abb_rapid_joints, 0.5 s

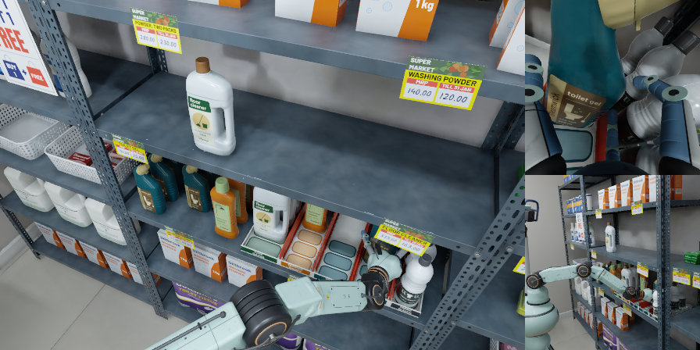R joints 38 70 52 -53 -33 134, 753 -467 111, 95 -20 -26, -21 -98 0, 108, tips 0 -103 135, 36 21 147, -36 20 146. Torso joints 313. Base. Camera -39 -377 1071, 66 30 -69, 41 -91 0
MoveAbsJ [38.0,70.0,52.5,-53.3,-32.9,134.5], vmax, fine, tool0;
g_MoveTo 107.6;
Set_thumb [0.0,-102.6,135.4];
Set_index [36.0,20.9,146.8];
Set_middle [-35.7,20.4,146.4];
Set_torso [313.2];
Set_base [0.0,0.0,0.0];

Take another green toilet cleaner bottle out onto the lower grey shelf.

g_MoveTo 80.6;
Set_thumb [0.0,-102.8,135.3];
Set_index [18.4,10.6,146.1];
Set_middle [-18.0,10.2,146.7];
Set_base [0.0,0.2,0.0];
